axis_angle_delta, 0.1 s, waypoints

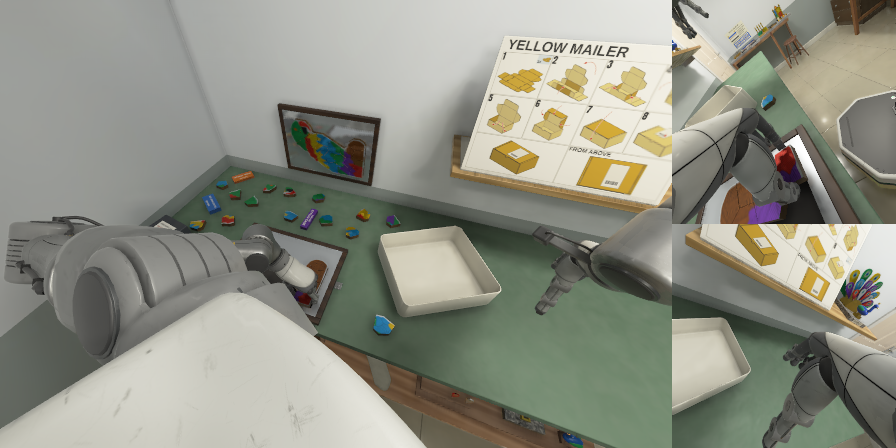R 562 -24 304, 0 0 -100, 100 0 0, 104, tips 9 -10 133, 25 112 135, 7 113 135, -11 113 131. L 243 379 38, 0 0 -100, -53 85 0, 33, tips 13 -15 134, 16 -82 135, 7 -47 70, -11 -45 62. Base. Head 50 47. Camera 105 63 719, 44 52 -73, 77 -64 0

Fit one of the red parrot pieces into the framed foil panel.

right position: -0.1 0.0 0.0; rotation: 0.76 -0.65 -0.07 0.1
left position: 0.3 0.2 -0.3; rotation: -0.48 -0.22 -0.85 0.8; gripper: 1.7; thumb: 0.0 -0.8 -0.1; index: 0.1 0.7 -0.1; middle: 0.0 0.0 0.0; ring: 0.0 0.0 0.1
base: -0.1 0.1 0.0
head: -0.5 0.1
